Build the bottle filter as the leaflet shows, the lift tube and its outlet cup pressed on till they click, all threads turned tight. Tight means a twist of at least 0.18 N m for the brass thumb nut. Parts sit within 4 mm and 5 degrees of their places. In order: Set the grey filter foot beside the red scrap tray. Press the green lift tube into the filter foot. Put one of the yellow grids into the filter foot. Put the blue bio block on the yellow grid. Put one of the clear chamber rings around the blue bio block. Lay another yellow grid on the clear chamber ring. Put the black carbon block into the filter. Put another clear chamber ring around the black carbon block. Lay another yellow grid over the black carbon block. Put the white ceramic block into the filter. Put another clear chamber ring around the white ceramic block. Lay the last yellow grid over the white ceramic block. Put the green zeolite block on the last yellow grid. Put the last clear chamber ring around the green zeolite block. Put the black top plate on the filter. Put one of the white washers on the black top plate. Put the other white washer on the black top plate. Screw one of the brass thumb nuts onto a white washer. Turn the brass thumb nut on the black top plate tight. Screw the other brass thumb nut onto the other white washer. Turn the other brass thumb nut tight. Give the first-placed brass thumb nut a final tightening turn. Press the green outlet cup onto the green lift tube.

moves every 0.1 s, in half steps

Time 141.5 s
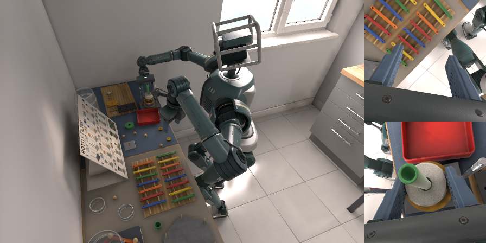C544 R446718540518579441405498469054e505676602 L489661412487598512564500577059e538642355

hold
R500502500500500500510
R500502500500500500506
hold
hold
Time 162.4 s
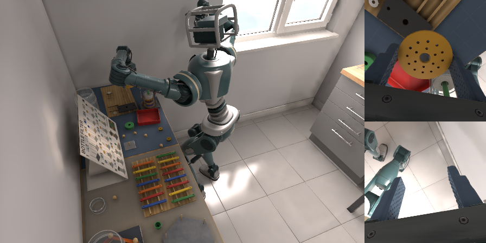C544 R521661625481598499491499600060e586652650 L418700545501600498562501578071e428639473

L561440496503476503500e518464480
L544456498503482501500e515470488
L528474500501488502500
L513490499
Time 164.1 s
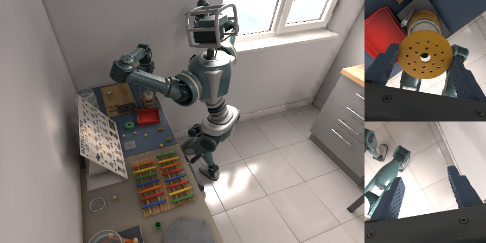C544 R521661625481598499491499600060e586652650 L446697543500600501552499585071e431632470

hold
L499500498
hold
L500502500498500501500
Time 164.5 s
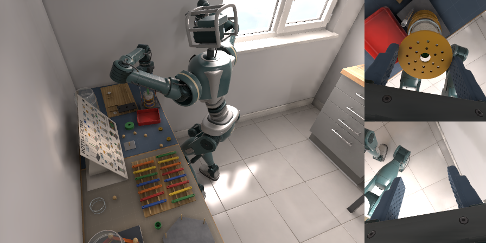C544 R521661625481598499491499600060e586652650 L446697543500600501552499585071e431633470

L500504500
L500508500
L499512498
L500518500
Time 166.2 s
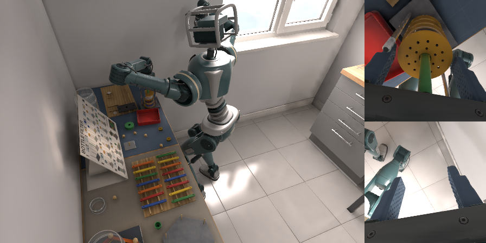C544 R521661625481598499491499600060e586652650 L446716543500600501552499585081e428639474

hold
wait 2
L500488500
L500474500
L498450501
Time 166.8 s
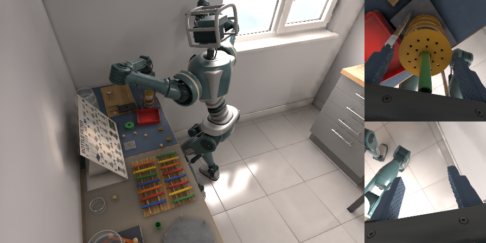C544 R521661625481598499491499600060e586652650 L446713543500600501552500585082e428638473

L499432498500500500491
L502418489500504500500e520468475
L504418477500510500500
L508442456500520500500
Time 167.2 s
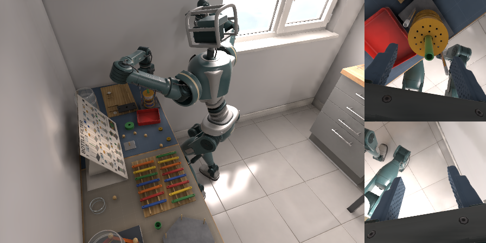C544 R521661625481598499491499600060e586652650 L446698541500600501555499583073e432632468

L511474440499526498500
L509496447499524498500
L506500466498516501500
L504500483498508501500
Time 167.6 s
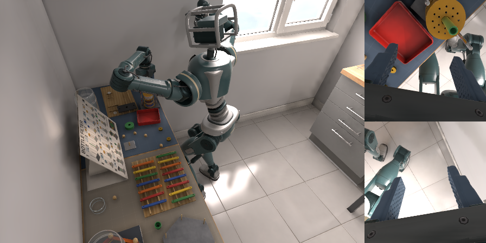C544 R521661625481598499491499600060e586652650 L448694531500600501567499574073e434635457

L502500495
hold
hold
B500501505
B498505518
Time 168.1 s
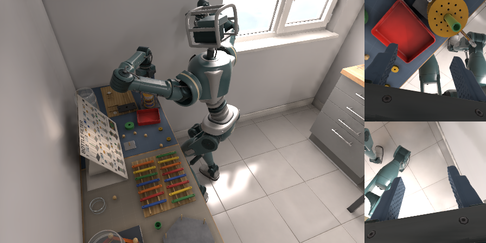C544 R521661625481598499491499600060e586652651 L448694530500600500568500573073e434635456

B496511536
B493516552
B492518562
B491518563
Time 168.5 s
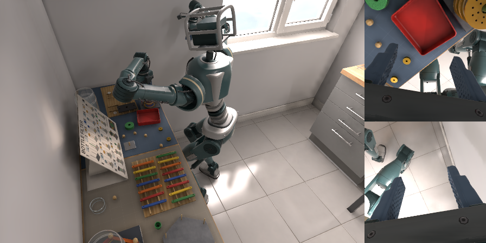C544 R506661615481598496477499597060e567652649 L447694511500600500557500582073e443635436

B493516555
B495512542
B497507524
hold
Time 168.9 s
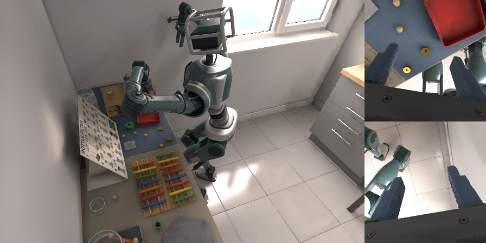C544 R493661603482598494465499594060e549652645 L448694492500600501546499589073e454635418

hold
hold
hold
hold
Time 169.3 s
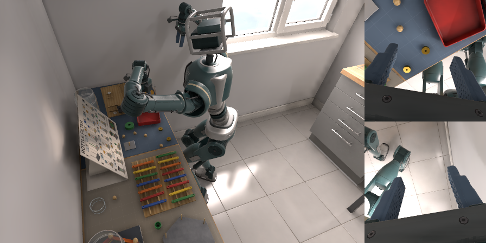C544 R494661603482598494465499594060e550652645 L448694493500600500547500589073e454635418

hold
hold
L494508500500502500500
L483520500500504500500
L468538500500506500500
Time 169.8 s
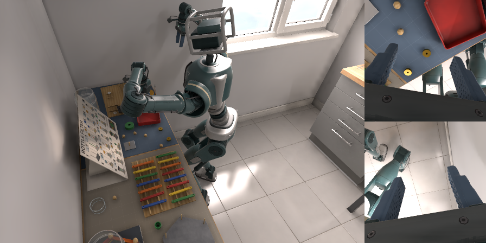C544 R494661603482598494465499594060e550652645 L446697493500600500548500588073e453636418

L452554499500510500500
L441566497500512500500
L433574498500514500500
L434576500500514500500
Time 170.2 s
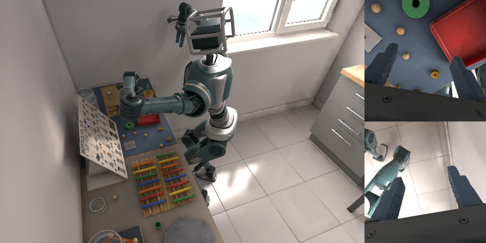C544 R494661603482598494465499594060e550652645 L433711493501600500556500583073e449643420

L434576500501514502500e478524521
L440574500501514502500
L451564500501512502500
L470548499
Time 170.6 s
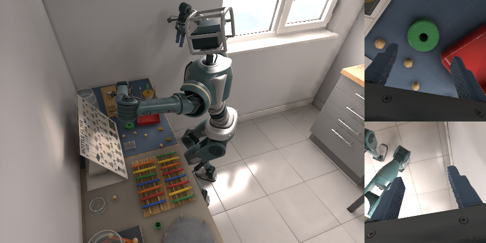C544 R494661603482598494465499594060e550652645 L422726493500600500563500578073e445648424

L487532499
L496516500
hold
hold
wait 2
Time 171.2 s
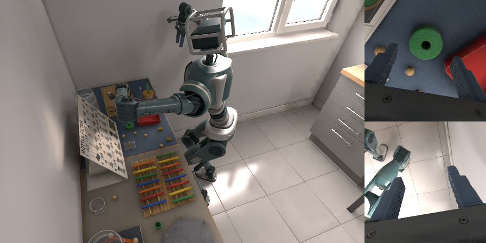C544 R494661603482598494465499594060e550652645 L421729493500600500563500578073e444650425

hold
L503498501
hold
L501500502
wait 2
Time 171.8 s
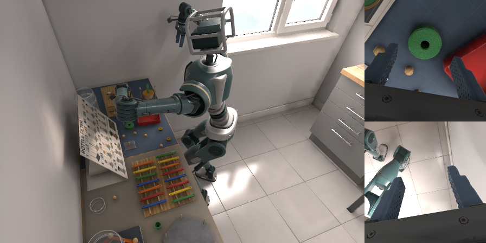C544 R494661603482598494465499594060e550652645 L421729493500600500563500578073e444650425

L500508500
L500518500
L500532500
L498542501500502500500
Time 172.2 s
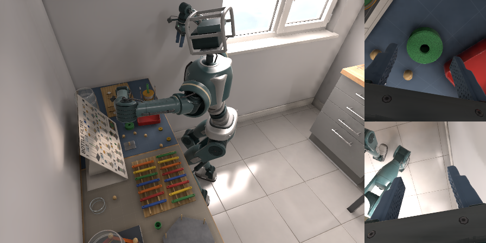C544 R494661603482598494465499594060e550652645 L421733493500600500563500578073e443652426

L498546501
L500544500
L499534498
L499524498
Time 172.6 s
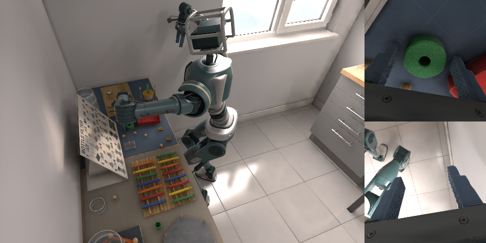C544 R494661603482598494465499594060e550652645 L421742493500600500564500577073e441656428

hold
hold
hold
L500500500500500500478
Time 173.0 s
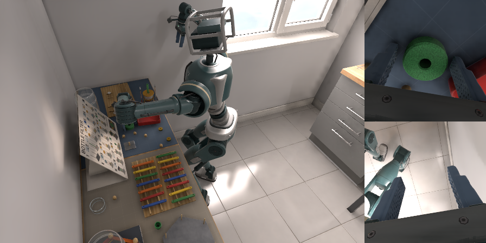C544 R494661603482598494465499594060e550652645 L421742493500600500564500577072e441656428

hold
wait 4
L501500502500500500496
hold
hold
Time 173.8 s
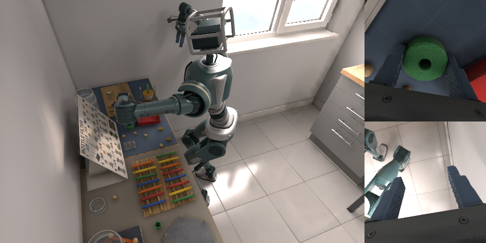C544 R494661603482598494465499594060e550652645 L421742493500600500564500577054e441657428

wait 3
L500488500
L500470500
L502444506500498500500e508474493
L506424510e509462496
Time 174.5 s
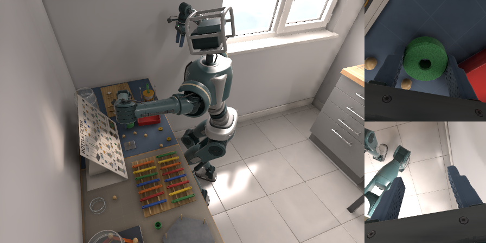C544 R494661603482598494465499594060e550652645 L421736493500600500563500577054e442654427

L509408518e510458498
L513398523500498500500e510454505
L514392525
L514392525499498498500
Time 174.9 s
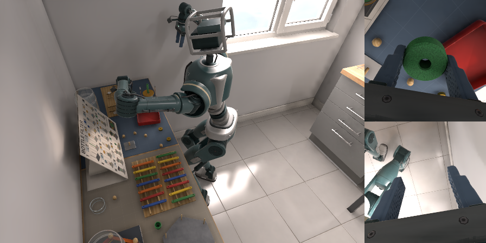C544 R494661603482598494465499594060e550652645 L423716498499600501562500578054e444645427

L515396528499496498500
L519402538
L530420555500496500500e500452545
L539440573500492500500
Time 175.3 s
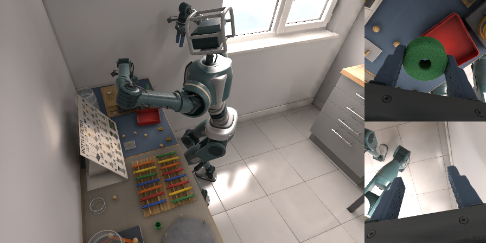C544 R494661603482598494465499594060e550652645 L428696505500600500560500580054e445636433

L547464587500490500500
L550486594500492500500
L550498590500492500500
L545500581502492499500
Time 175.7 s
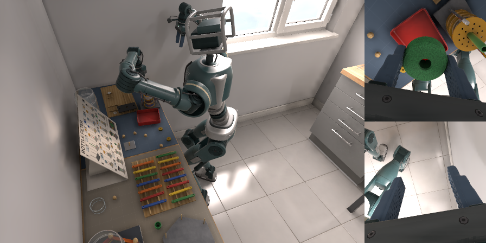C544 R494661603482598494465499594060e550652645 L438691524500600500555500583054e443629450

L532500559502494499500e503486557
L521500537
L509500518500498500500
hold
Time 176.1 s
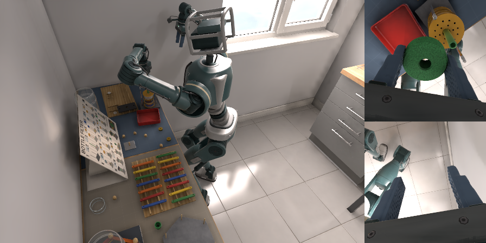C544 R494661603482598494465499594060e550652645 L443691533500600500553500585054e444627459

hold
L499500498
hold
hold
L501504508
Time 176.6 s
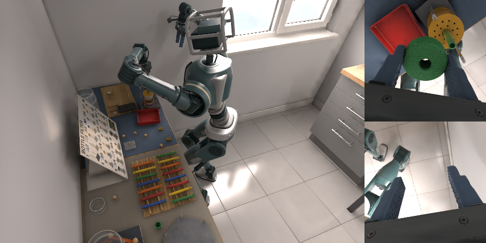C544 R494661603482598494465499594060e550652645 L443691533500600500552500585054e444627459

L505508519
L509514535
L511518545501500502500
L510518541
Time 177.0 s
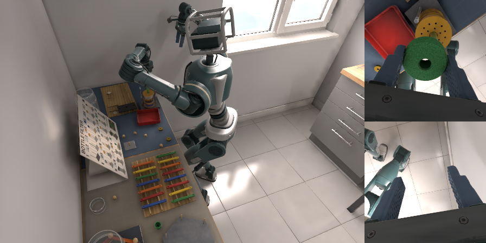C544 R494661603482598494465499594060e550652645 L445694540500600500552500585054e443628465

L506512528
L503512514
L501514504
L500518500
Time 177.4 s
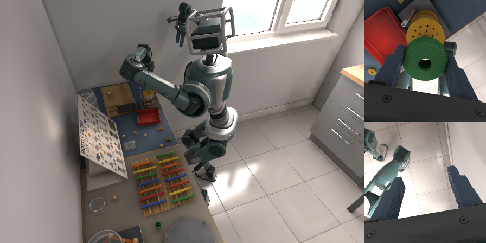C544 R494661603482598494465499594060e550652645 L446697543500600500552500585054e443629469

L500522500
L500538500
L500554500
L500560500
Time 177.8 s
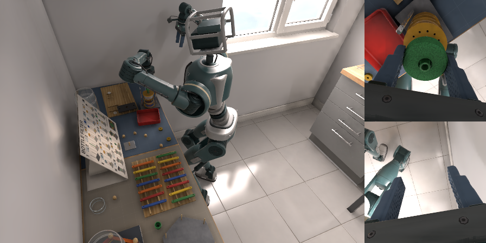C544 R494661603482598494465499594060e550652645 L445706543500600500552500585054e442632470

L500552500
L500538500
L500524500
hold
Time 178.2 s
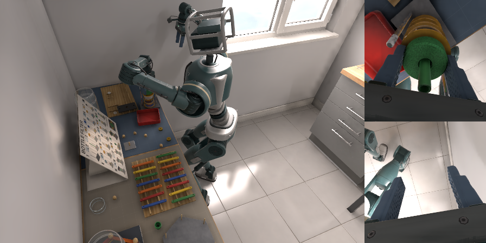C544 R494661603482598494465499594060e550652645 L445713543500600500552500585054e440636472

hold
hold
L500500500500500500512
hold
hold
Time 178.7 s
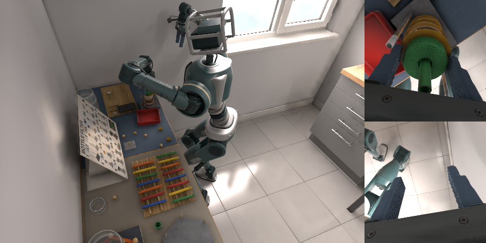C544 R494661603482598494465499594060e550652645 L445713543500600500552500585065e440636472

hold
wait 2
L500488500500500500517
L500472500
L500444500
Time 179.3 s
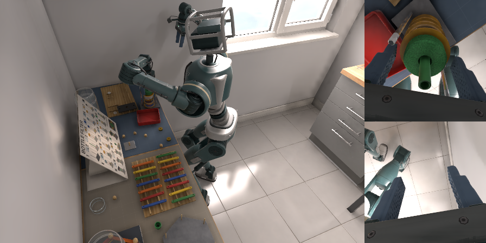C544 R494661603482598494465499594060e550652645 L445711543500600500552500585080e440635471

L500422500e517462489
L500410500
L500414500
L500436500
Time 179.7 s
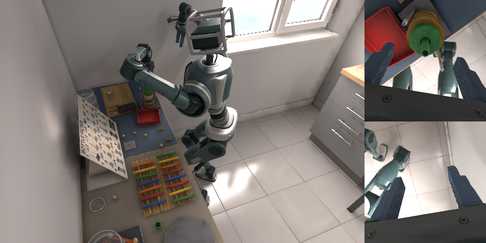C544 R494661603482598494465499594060e550652645 L445694543500600500552500585083e444628469

L500460500
L500482500
L500494500
hold
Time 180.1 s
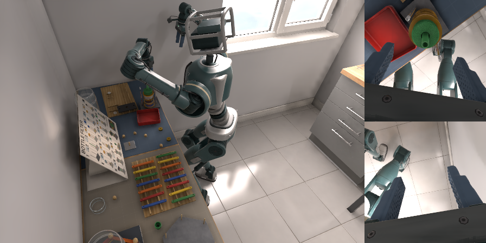C544 R494661603482598494465499594060e550652645 L445688543500600500552500585083e445626469

hold
hold
hold
L500502500
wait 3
B500502504
B499507514
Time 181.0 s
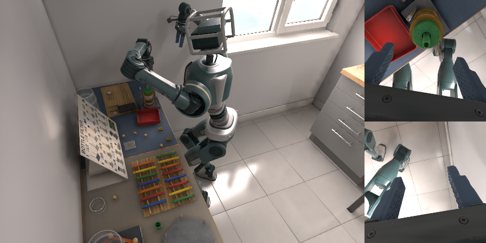C544 R493661603482598494465499594060e549652645 L445688542500600500552500586083e445626468

L499500498 B498515530
B496523545
B495529557
B494532563
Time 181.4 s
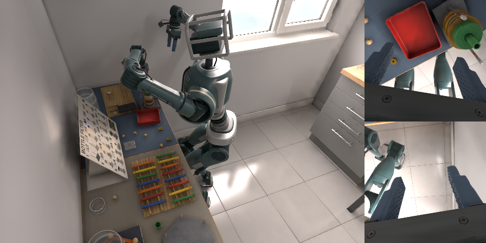C544 R479661585483598492452499588060e532652637 L440688518500600500540500592083e449626448

B494532563
B494530560
B495526552
B496520541
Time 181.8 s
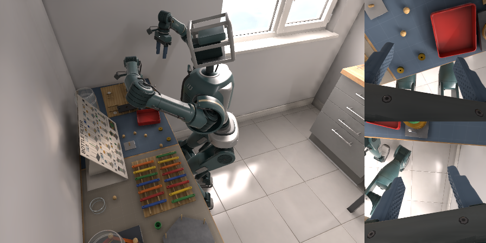C544 R466661561485598489438499579060e509652620 L439688489500600500524500597083e460626421

B498512525
hold
hold
hold
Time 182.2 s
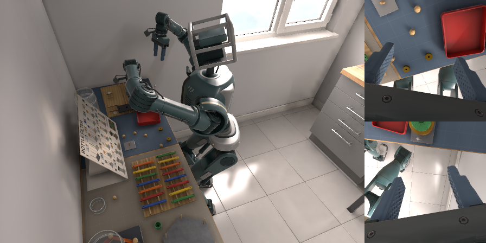C544 R465661558485598488436499577060e503652616 L439688485500600500521500598083e464626414

hold
hold
hold
hold
L512500497
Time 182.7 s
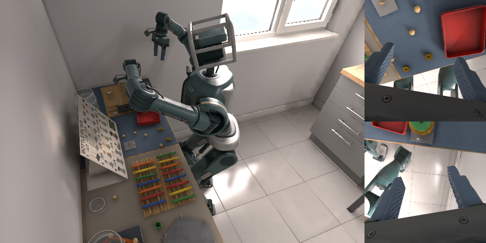C544 R465661558485598488436499577060e504652616 L439688485500600500521500598083e463626414

L530500495500502500500
L557500493500504500500
L582500489500506500500
L597500485500506500500
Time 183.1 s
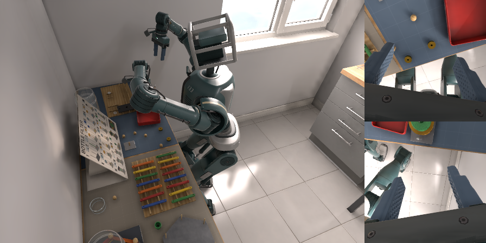C544 R465661558485598488436499577060e504652616 L453689483499600500524500597083e466624411

L607498482500508500500
L606500476499510498500
L599500461499512498500e530482462
L570500436501514497500e535496435
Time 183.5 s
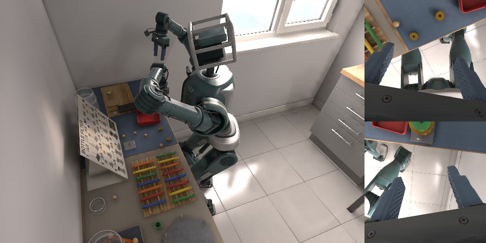C544 R465661558485598488436499577060e504652616 L474689476499600500532500595083e471620404

L538500410499518498500
L506500395499520498500
L483500391499520498500
L472500391499518498500
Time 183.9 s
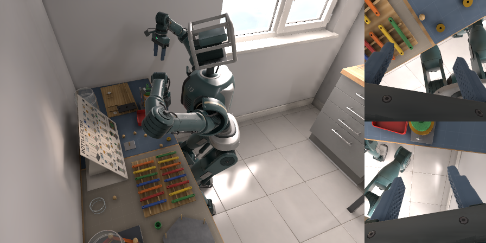C544 R465661558485598488436499577060e504652616 L474689455499600501544500590083e480627383

L470500389500518500500
L471500389500520500500
L471500389497520499500e576562425
L471500387497518499500e575560440
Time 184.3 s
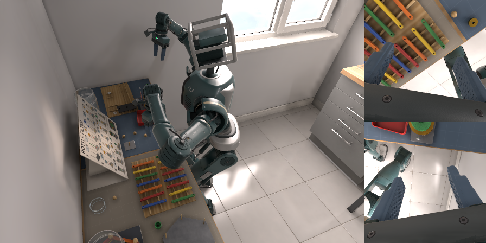C544 R465661558485598488436499577060e504652616 L469689432500600501556500583083e494641364

L470498389498518501500e571560451
L470500389500518500500e566558461
L471500389500520500500
L471500389497520499500
